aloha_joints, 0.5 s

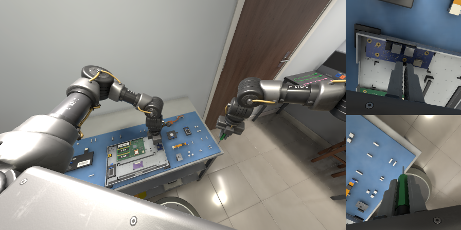R joints 98 21 -110 103 -71 4 0, 506 -159 167, 0 0 -100, -15 -99 0, 16. L joints 87 23 -121 106 -64 -9 -67, 443 205 48, -4 6 -100, -85 -53 0, 5. Torso joints 799. Base. Head 14 48. Camera 127 19 693, 65 16 -74, 24 -97 0
[1.522, 0.410, -2.103, 1.858, -1.116, -0.162, -1.161, 0.04, 1.711, 0.373, -1.925, 1.795, -1.246, 0.063, -0.009, 0.14, 0.799, 0.000, 0.000, 0.000, 0.243, 0.836]

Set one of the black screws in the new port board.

[1.512, 0.407, -2.106, 1.847, -1.111, -0.166, -1.169, 0.18, 1.711, 0.373, -1.924, 1.796, -1.246, 0.063, -0.008, 0.00, 0.799, 0.000, 0.000, 0.000, 0.241, 0.836]
